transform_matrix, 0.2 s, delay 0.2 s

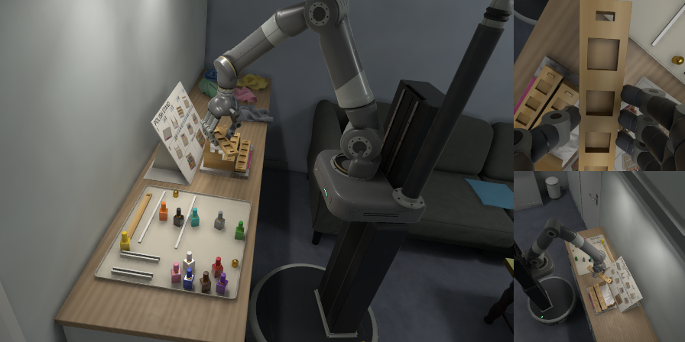R 478 -296 991, 3 0 -100, 92 39 3, 40, tips 0 -33 175, 30 31 178, 0 31 178, -30 30 178. Base. Camera 558 920 1687, -16 -81 -57, -99 10 13
matrix: -0.392 0.920 0.026 0.478 0.920 0.392 0.005 -0.296 -0.006 0.026 -1.000 0.991; gripper: 0.040; thumb: 0.000 -0.033 0.175; index: 0.030 0.031 0.178; middle: 0.000 0.031 0.178; ring: -0.030 0.030 0.178
base: 0.000 0.000 0.000

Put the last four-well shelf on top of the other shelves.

matrix: -0.005 1.000 0.025 0.471 1.000 0.005 -0.001 -0.404 -0.001 0.025 -1.000 1.001; gripper: 0.025; thumb: 0.000 -0.009 0.167; index: 0.030 0.017 0.174; middle: 0.000 0.017 0.174; ring: -0.030 0.016 0.174
